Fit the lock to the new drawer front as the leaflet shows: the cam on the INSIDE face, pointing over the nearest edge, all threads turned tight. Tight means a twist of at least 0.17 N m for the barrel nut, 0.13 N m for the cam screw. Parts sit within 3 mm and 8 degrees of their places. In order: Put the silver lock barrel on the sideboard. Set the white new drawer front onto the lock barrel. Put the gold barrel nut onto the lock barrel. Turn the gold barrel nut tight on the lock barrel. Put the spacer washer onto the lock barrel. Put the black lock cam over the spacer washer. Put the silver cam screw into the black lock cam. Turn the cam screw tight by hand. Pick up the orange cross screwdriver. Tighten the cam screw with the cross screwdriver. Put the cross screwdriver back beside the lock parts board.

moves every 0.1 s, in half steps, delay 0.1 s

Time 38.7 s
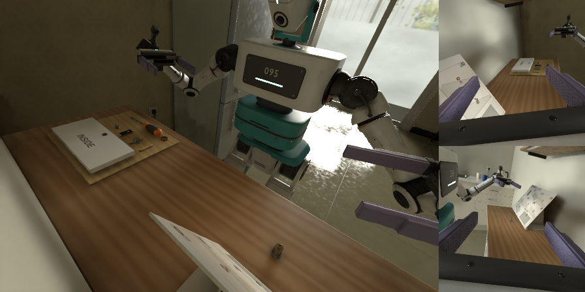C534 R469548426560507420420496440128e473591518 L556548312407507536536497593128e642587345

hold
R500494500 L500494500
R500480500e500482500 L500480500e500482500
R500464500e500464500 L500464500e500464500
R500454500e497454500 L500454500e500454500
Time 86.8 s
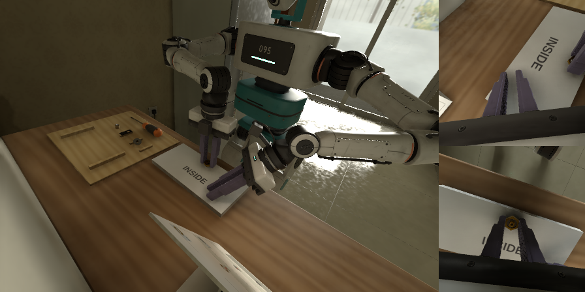C534 R502604378501600502574501432024e465538442 L504605347430571501500500600016e625545340

R500500500502616501500
R500500500502616501500
R500500500503616502500
R500500500503616502500
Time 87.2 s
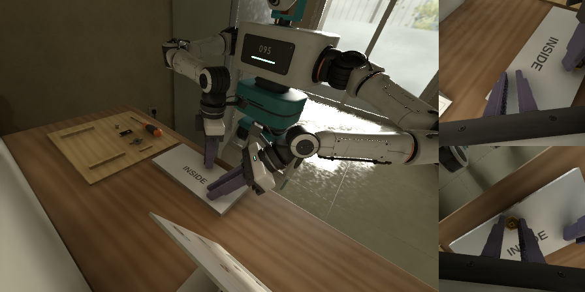C534 R502604378502600502506502400024e465539443 L504605347430571501500500600016e625545340

R500500500502616501500
R500500500501616503500e501514503
R500500500503618502500
R500500500503618502500
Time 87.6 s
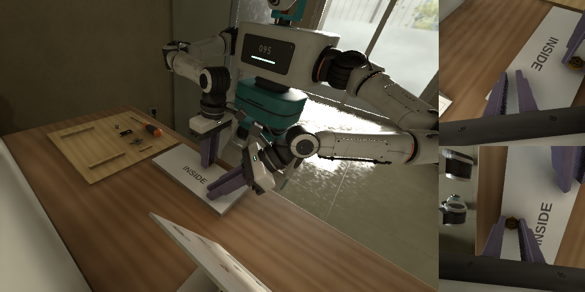C534 R502605378501600502427502431024e466541443 L504605347430571501500500600016e625545340

R500500500502616501500
R500500500501616503500
R500500500503616502500
R500500500503616502500
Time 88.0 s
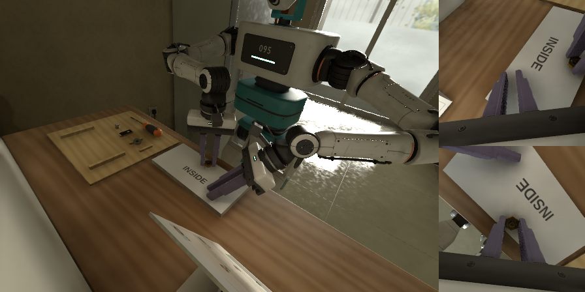C534 R502605378501600502401501512024e466543443 L504605347430571501500500600016e625545340

R500500500503616502500
R500500500502616501500
R500500500503618502500e504516501
R500500500503618502500
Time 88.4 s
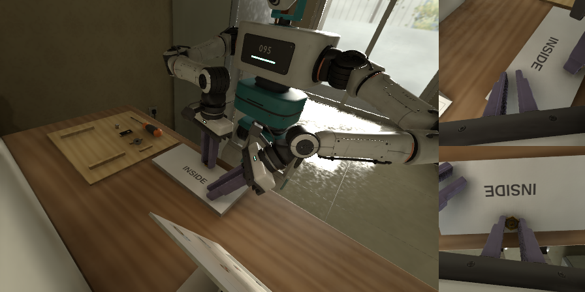C534 R502605378502600502456499590024e467546443 L504605347430571501500500600016e625545340

R500500500503616502500
R500500500502616504500
R500500500503616502500
R500500500502608501513
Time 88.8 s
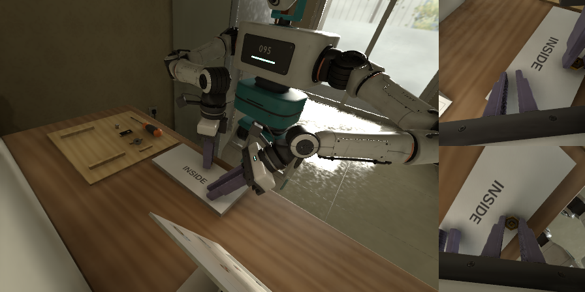C534 R502605378501600502530498595024e468548443 L504605347430571501500500600016e625545340

R500500500502568501500
R500500500502524501500
hold
hold
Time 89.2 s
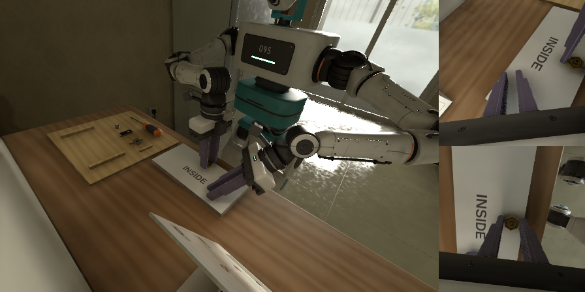C534 R502605378501600502566498575037e468550443 L504605347430571501500500600016e625545340

hold
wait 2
R499502497498452499500
R499502497499404497500e497492501
R498502499499386497500
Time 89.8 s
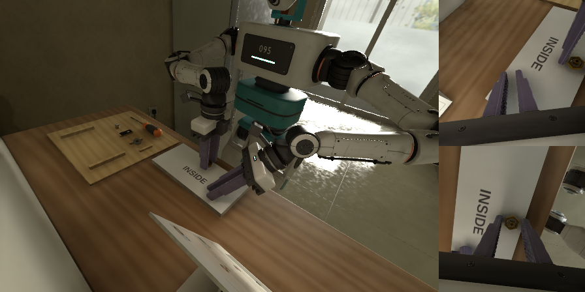C534 R502605378502600502536497593037e468548443 L504605347430571500500500600016e625545340

R500500500497384498500
R500500500497384498500
R498500499499384497500
R498500499499384497500
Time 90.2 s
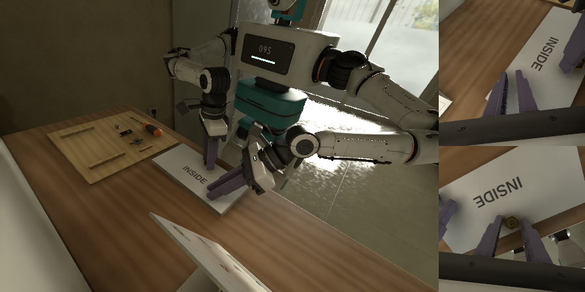C534 R502605378502600502461499592037e467546443 L504605347430571500500500600016e625545340

R498500499498386496500
R500502500497386498500
R498502499497384498500
R499500497499384497500
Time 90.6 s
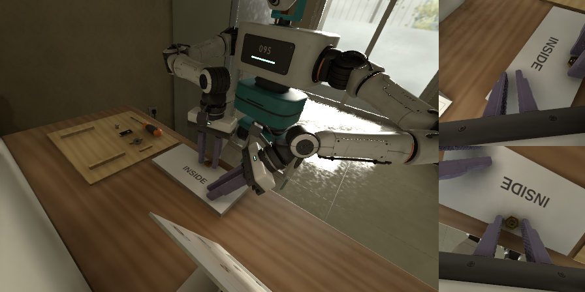C534 R502605378501600502402501519037e466542443 L504605347430571500500500600016e625545340

R498500499499384497500
R500500500498384496500
R500502500498384496500
R498502499498384499500
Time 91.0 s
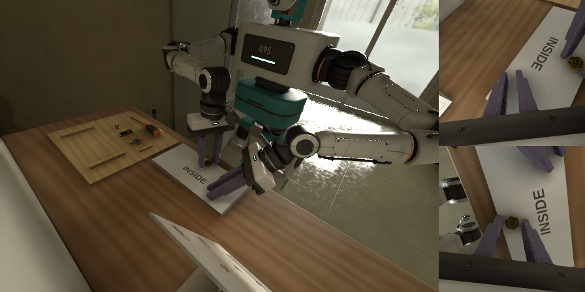C534 R502605378502600502422503437037e466540443 L504605347430571500500500600016e625545340

R499500497498384499500e500498500
R501500498498386496500
R500502500499386497500
R498500499499384497500
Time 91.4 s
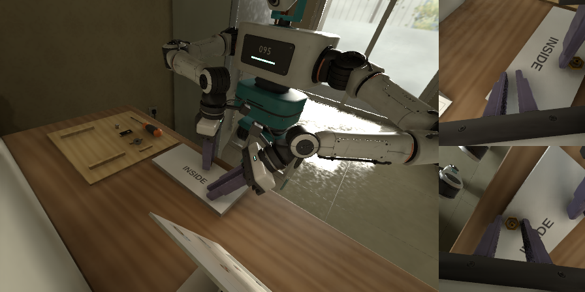C534 R502605378502600502487502401037e466540443 L504605347430571501500500600016e625545340

R499500497499384497500
R498502499498384496500
R500502500497384498500
R500500500498384499500
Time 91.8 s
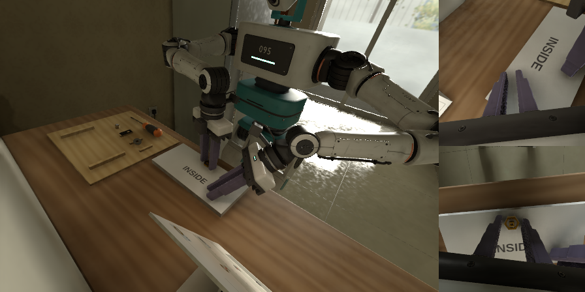C534 R502605378502600502568500426037e465538443 L504605347430571500500500600016e625545340

R500500500498392499484
R498502499499434497500
R498502499500476500500
hold
